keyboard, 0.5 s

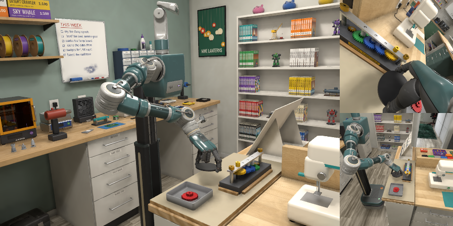R 134 459 1111, -1 100 0, 74 0 -67, 91, tips 15 -8 124, 24 99 126, 6 98 125, -10 43 56, -22 42 51. Base. Camera 550, -1 20 98, 100 5 0

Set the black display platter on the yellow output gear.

> d76 r49 s23 x15
